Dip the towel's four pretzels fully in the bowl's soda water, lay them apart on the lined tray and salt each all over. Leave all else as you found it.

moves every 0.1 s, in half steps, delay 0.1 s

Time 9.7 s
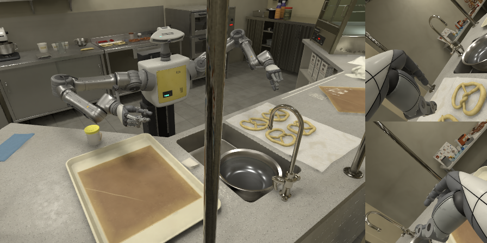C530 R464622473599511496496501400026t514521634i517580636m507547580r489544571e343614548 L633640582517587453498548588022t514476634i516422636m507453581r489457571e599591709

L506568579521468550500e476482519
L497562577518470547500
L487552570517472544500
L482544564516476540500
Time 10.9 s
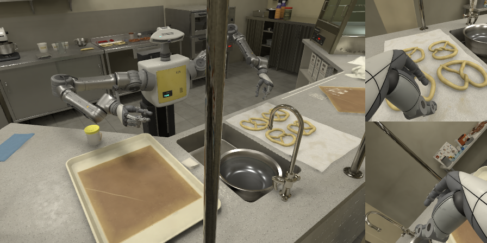C530 R464622473599511496496501400026t514521634i517580636m507547580r489544571e343614548 L624665614464589471439501579022t514476634i516422636m507453581r489457571e588584718

hold
L499498502
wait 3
R499500504501500498500
R500504506503498497500
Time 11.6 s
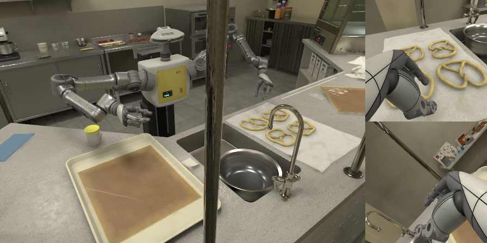C530 R464622473599511496496501400026t514521634i517580636m507547580r489544571e343614548 L624665614463588471439500579022t514476634i516422636m507453581r489457571e588584718

R502508507504498495500
R506512508507496495500
R509516511508496494500
R515518513509494492500
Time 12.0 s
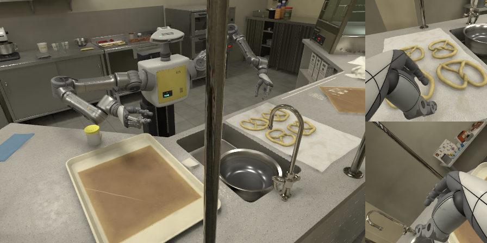C530 R465624474600509498497505400026t514521634i517580636m507547580r489544571e343617547 L624665614463588471439500579022t514476634i516422636m507453581r489457571e588584718

R524520515512492492500
R531524519514488491500
R540526524515486489500
R550526530516484490500
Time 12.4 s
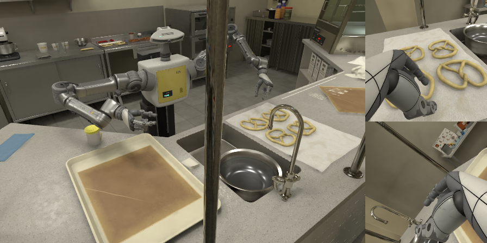C530 R469628477600503504503513401026t514521634i517580636m507547580r489544571e345625544 L624665614463588471439500579022t514476634i516422636m507453581r489457571e588584718

R561524537516480490500
R568522541515478492500
R574520546514476493500
R576516553514476496500
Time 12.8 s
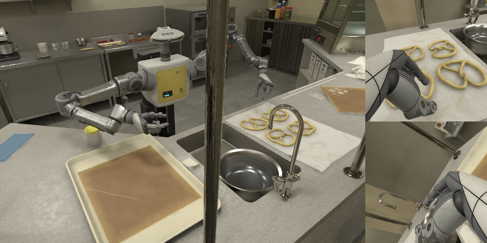C530 R482633485598494517518523404026t514521634i517580636m507547580r489544571e350636536 L624665614463588471439500579022t514476634i516422636m507453581r489457571e588584718

R578514557513476498500
R575512560511474499500
R570510560510474501500
R561506558509476502500
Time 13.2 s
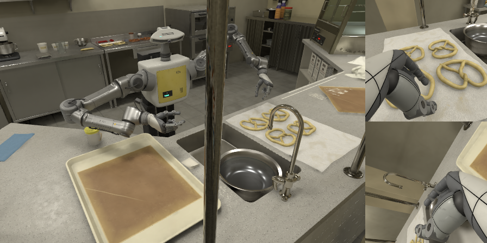C530 R498636496594489533535531412026t514521634i517580636m507547580r489544571e360641526 L624665614463588472439500579022t514476634i516422636m507453581r489457571e588584718

R552504553505480504500
R542504547503484503500
R533504539503486503500
R523502528502490504500
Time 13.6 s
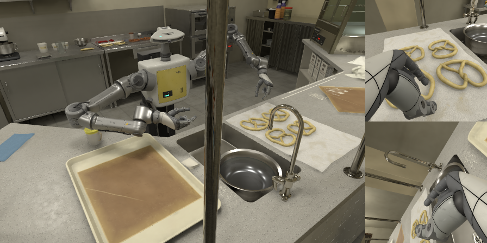C530 R510638508588488546547536419026t514521634i517580636m507547580r489544571e369642518 L624665614463588471439500579022t514476634i516422636m507453581r489457571e587584718

R514500517500494503500
R503498508
R499498504500498500500
hold
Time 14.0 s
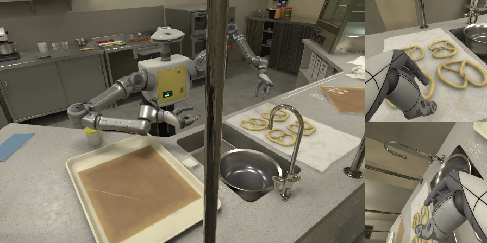C530 R513639512586489550551537422026t514521634i517580636m507547580r489544571e372641515 L624665614463588471439500579022t514476634i516422636m507453581r489457571e588584718

hold
hold
hold
R497500500
R496500499
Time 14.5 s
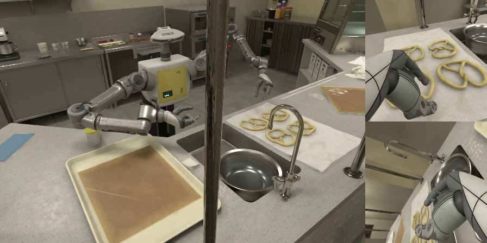C530 R513638512585489551551537422026t514521634i517580636m507547580r489544571e372642515 L624665614463588471439500579022t514476634i516422636m507453581r489457571e588584718

hold
hold
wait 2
R505498504500498500500
R518500510498494499500
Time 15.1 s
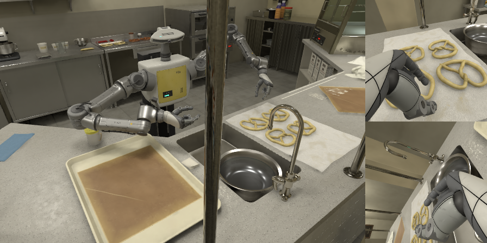C530 R513639512585489551551537422026t514521634i517580636m507547580r489544571e372642515 L624665614463588471439500579022t514476634i516422636m507453581r489457571e588584718

R535502517497490500500e541522477
R554506526496486502500e564530468
R575506536495480503500
R593508549492476506500
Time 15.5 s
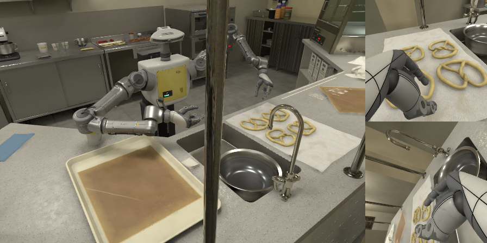C530 R524640517580491560559536427026t514521634i517580636m507547580r489544571e384649509 L624665614463588471439500579022t514476634i516422636m507453581r489457571e588583718

R610510566488474511500e630514448
R625514582483470514500
R635516598477470517500e674494458
R638518612472470520500e686468468
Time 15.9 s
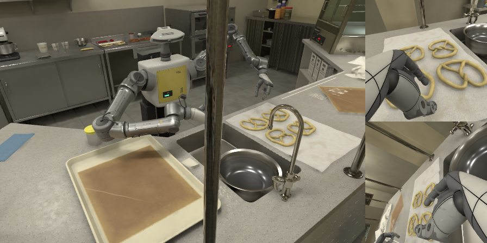C530 R549644534565504576570534437026t514521634i517580636m507547580r489544571e415651500 L624665614463588472439500579022t514476634i516422636m507453581r489457571e587584718

R639522626466472524500e697450483
R634528635459474526500e704432502
R626532636452478527500e699420521
R611534631446484525500
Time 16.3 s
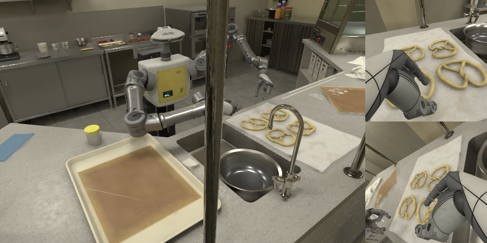C530 R573650557549530582576531443026t514521634i517580636m507547580r489544571e445644498 L624665614463588472439500579022t514476634i516422636m507453581r489457571e587583718

R596536621443490522500
R583534606443494517500
R569530589447498512500
R556526573451500508500e609422584
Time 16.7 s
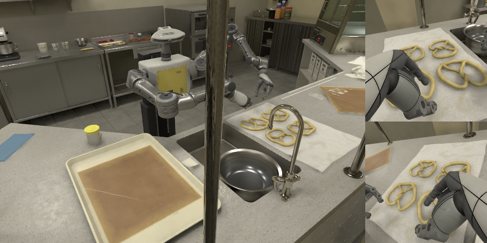C530 R595660582535568564577518439026t514521634i517580636m507547580r489544571e487623513 L624665615463588471439500579022t514476634i516422636m507453581r489457571e587583718

R544520556455502503500
R531512543462502501500
R522506530472502499500
R512504516483502498500
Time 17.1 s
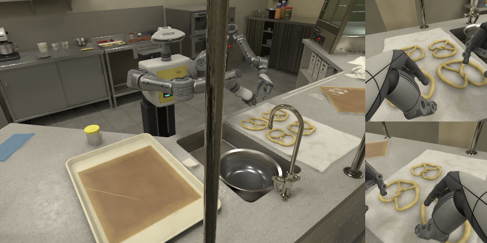C530 R602664591534583544577503436026t514521634i517580636m507547580r489544571e501612527 L624665615463588471439500579022t514476634i516422636m507453581r489457571e587584718

hold
R497498500497500500500
hold
hold
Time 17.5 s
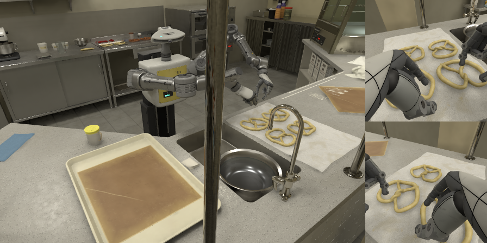C530 R603665591534585540576500435026t514521634i517580636m507547580r489544571e502611529 L624665614463588471439500579022t514476634i516422636m507453581r489457571e587584718

hold
B503495492
B507486477
B511478464
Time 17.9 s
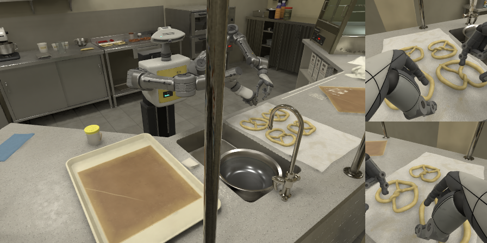C530 R601665587535585539575500433026t514521634i517580636m507547580r489544571e498610526 L623665609462588472441500581022t514476634i516422636m507453581r489457571e588584713

B512477462
B509484474
hold
hold
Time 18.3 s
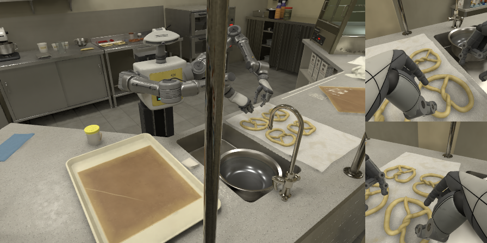C530 R591665566538584538569501428026t514521634i517580636m507547580r489544571e486610517 L614665587460589476448499585022t514476634i516422636m507453581r489457571e589584697

hold
hold
hold
hold
